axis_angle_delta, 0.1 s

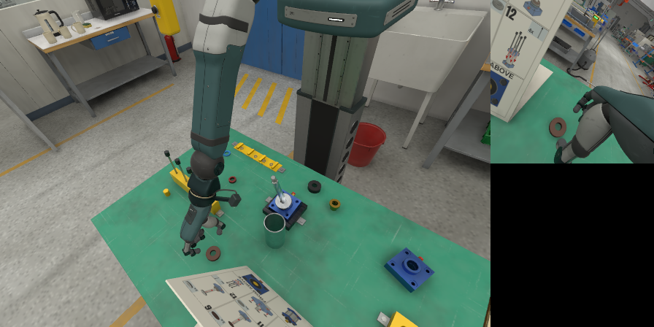R 670 106 60, -13 15 -98, 99 -9 -14, 38, tips 15 10 116, 15 81 115, 6 43 74. Base. Camera 751 415 645, -43 -54 -72, -70 70 -11

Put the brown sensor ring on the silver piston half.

position: -0.3 -0.4 -0.7; rotation: 0.49 -0.30 -0.82 9.8; gripper: 3.5; thumb: 0.0 0.2 -0.4; index: 0.0 -0.1 -0.4; middle: 0.0 0.0 0.0
